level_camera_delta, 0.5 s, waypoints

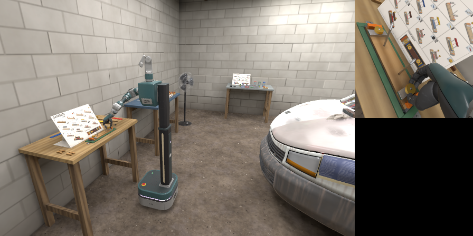R -699 722 1791, 2 100 -1, -97 2 -23, 19, tips 14 30 124, 24 65 125, 6 62 125, -10 40 63, -21 39 57. Base. Camera 768, 0 33 94, 100 0 0

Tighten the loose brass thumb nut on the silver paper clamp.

R500500497501629500484t504519494i498491497m499492497r500500495l500501496
